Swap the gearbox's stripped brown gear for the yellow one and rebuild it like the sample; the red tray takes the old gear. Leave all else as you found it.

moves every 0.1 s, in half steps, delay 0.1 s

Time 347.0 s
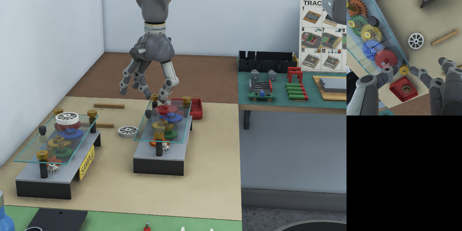C522 R488622596500600500415499552029t500472676i530594676m500524678r470599675e545474584

R500500500498402499500
R500500500498404499500
R499500502500404500500
R500500500500402500500i500504498r500504498
R501500498500402500500t500501500
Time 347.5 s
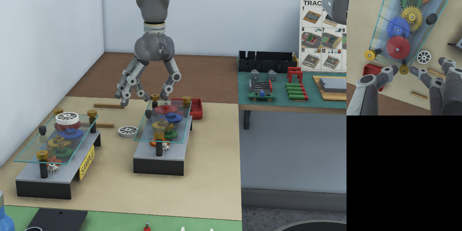C522 R487622596500600500408500461029t500472676i530594676m500524678r470599675e545472596

R500500500500404500500
R500500500500402500500i500510495r500508495
R500500500500402500500i500515492r500514490
R502500501500404500500i500516490r500515490
R502500501500404500500i500509495r500514490
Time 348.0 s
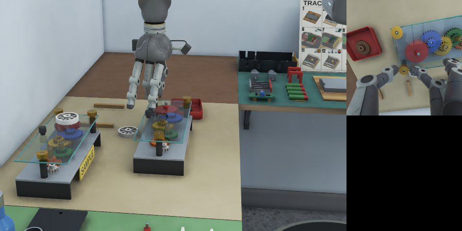C522 R488622596500600500478500402028t500473676i530607670m500524678r470611667e544473607

R500500500500402500500i500513490r500509493
R500500500500402500500r500504497
R500500500500402500500i500509493r500503497e500508528
R502500501500410500500
R500500500500446500500i500502498r500501499
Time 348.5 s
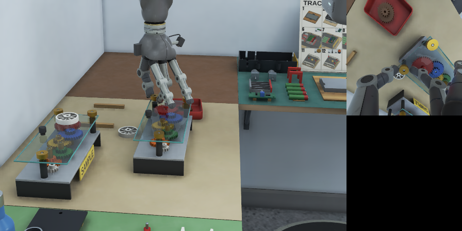C522 R488622596500600500572500431028t500473676i530624657m500524678r470622660e545475618

R500500500500484500500r500503497
R500500500500498500500i500500499r500503497
Ri500505496r500505496
Ri500505496
R500500500500502500500t500504500m500495500r500504496
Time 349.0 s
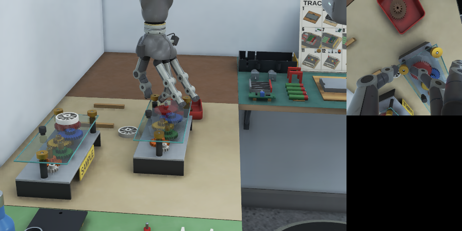C522 R488622596500600500577500437028t500473676i530621660m500524678r470622659e545475619

R500500500500504500500t500505500
R500500500500506500500t500505500m500494500
R500500500500520500500t500501500m500499500
R500500500500536500500t500503499i500499501m500495498r500499501
R501500498500562500500t500506497i500496504m500490496r500494505
